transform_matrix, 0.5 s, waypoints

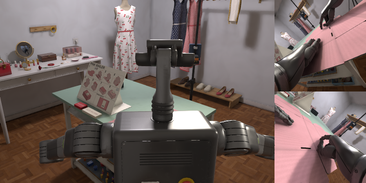R 531 -156 785, 41 10 -91, 88 20 42, 0, tips 33 77 95, 29 109 122, 5 40 64, -10 38 59, -22 37 54. L 449 42 753, 32 -18 -93, -79 50 -37, 29, tips 55 -104 75, 28 -143 95, 5 -153 102, -19 -144 98, -40 -123 85. Base. Camera -583 91 1516, 93 -2 -37, -2 -100 0
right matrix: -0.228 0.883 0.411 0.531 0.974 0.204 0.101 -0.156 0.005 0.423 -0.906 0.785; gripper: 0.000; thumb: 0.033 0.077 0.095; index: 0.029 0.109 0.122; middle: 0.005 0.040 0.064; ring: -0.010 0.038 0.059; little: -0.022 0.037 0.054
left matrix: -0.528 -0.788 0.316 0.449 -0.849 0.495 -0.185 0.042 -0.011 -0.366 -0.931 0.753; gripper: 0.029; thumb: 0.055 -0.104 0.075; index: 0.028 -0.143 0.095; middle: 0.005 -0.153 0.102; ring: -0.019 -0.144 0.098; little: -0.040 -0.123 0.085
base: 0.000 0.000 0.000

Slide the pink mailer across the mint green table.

right matrix: -0.232 0.888 0.398 0.530 0.973 0.212 0.094 -0.158 -0.001 0.409 -0.913 0.775; thumb: 0.034 0.069 0.103; index: 0.029 0.108 0.122
left matrix: -0.518 -0.808 0.279 0.448 -0.855 0.491 -0.167 0.042 -0.002 -0.325 -0.946 0.744; gripper: 0.016; index: 0.027 -0.143 0.096; middle: 0.002 -0.142 0.114; ring: -0.018 -0.142 0.101
base: -0.007 0.009 -0.002
